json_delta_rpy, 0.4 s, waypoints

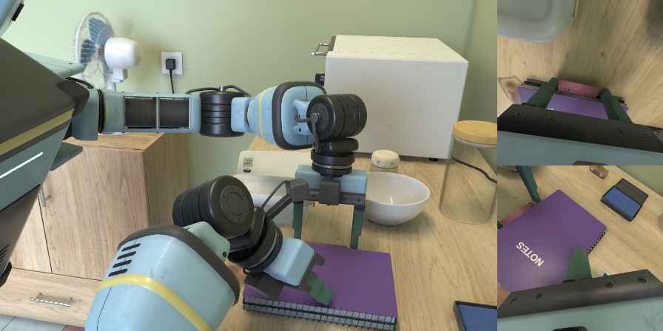R 593 44 43, 61 35 -71, 71 -64 30, 0. L 591 205 31, 0 -13 -99, 100 0 0, 82. Camera 596 -479 440, -18 91 -38, 98 20 1

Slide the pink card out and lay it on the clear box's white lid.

{"right": {"position": {"x": -0.2, "y": 1.0, "z": -2.0}, "rotation": {"roll": 0.0, "pitch": 0.1, "yaw": 0.0}}, "left": {"position": {"x": -0.3, "y": -3.0, "z": -13.9}, "rotation": {"roll": 0.3, "pitch": 0.1, "yaw": 0.1}, "grip": 0.74}}
